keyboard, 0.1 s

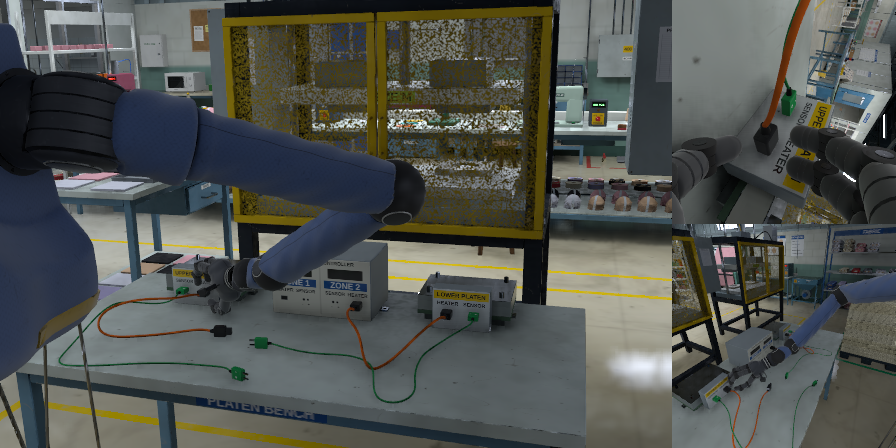R -360 625 1851, -54 35 77, -33 -93 18, 42, tips 0 -51 174, 15 15 174, -15 13 173. Base. Camera 700, -1 24 97, 100 3 0

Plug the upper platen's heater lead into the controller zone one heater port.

> d3 r13 s13 k3 e1 l1 z34 index 0 2 0 middle 0 2 0
